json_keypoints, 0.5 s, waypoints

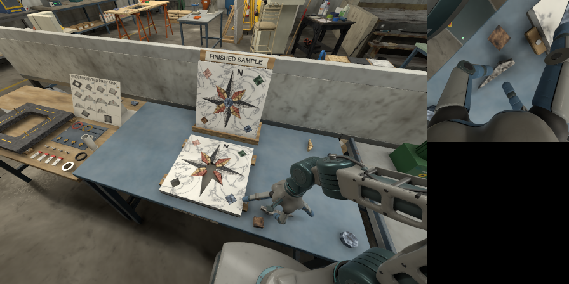R 324 30 55, 0 6 -100, 99 11 0, 36, tips 0 -27 157, 124 0 138, 0 28 157, -124 0 138. Base. Camera 16 187 693, 65 21 -73, 30 -95 0
{"arm": {"points": [324.5, 22.9, 175.1, 296.5, 26.5, 55.1, 352.3, 32.7, 55.4], "thumb": [0.0, -27.4, 157.1], "index": [123.8, 0.0, 138.0], "middle": [0.0, 27.8, 157.4], "ring": [-123.7, 0.0, 138.4]}, "base": [0.0, 0.0, 0.000]}

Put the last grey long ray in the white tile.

{"arm": {"points": [324.0, 15.7, 163.0, 295.7, 18.8, 43.0, 351.8, 24.8, 43.2], "thumb": [0.0, -27.2, 157.2], "index": [123.8, 0.0, 138.2], "middle": [0.0, 27.9, 157.5], "ring": [-123.3, 0.0, 138.8]}, "base": [0.2, 0.0, 0.000]}
